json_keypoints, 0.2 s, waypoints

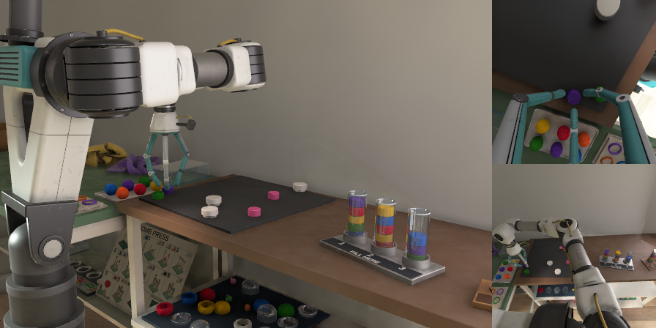R 454 270 35, 0 0 -100, -100 7 0, 41, tips 0 -27 199, 24 14 200, -23 13 199. Base. Camera -293 -916 388, 64 73 -21, 75 -66 0
{"arm": {"points": [453.9, 270.1, 154.6, 484.2, 268.2, 34.5, 422.9, 272.4, 34.7], "thumb": [0.0, -27.0, 199.3], "index": [23.9, 14.0, 200.0], "middle": [-23.0, 13.4, 199.1]}, "base": [0.0, 0.0, 0.000]}

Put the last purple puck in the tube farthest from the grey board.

{"arm": {"points": [453.4, 270.2, 144.8, 477.0, 268.8, 24.8, 429.5, 272.1, 24.9], "thumb": [0.0, -17.9, 199.2], "index": [19.0, 11.0, 199.0], "middle": [-15.9, 8.8, 199.1]}, "base": [0.1, -0.2, 0.000]}
